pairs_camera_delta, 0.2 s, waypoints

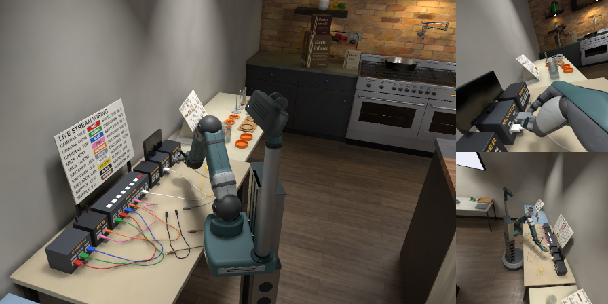R -282 43 2069, -78 26 57, 45 -42 79, 3, tips 16 34 124, 16 59 126, 6 44 63. Base. Camera 2043, 3 -88 -48

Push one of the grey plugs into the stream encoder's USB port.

position x=+1 y=+0 z=+1 rotation rx=-0.1 ry=+0.1 rz=-0.1 grip=-3 thumb thumb_x=+3 thumb_y=+27 thumb_z=-12 index index_x=+5 index_y=-29 index_z=-14 middle middle_x=+0 middle_y=+0 middle_z=+0 | base forward=+38 left=-1 turn_left=-4.9
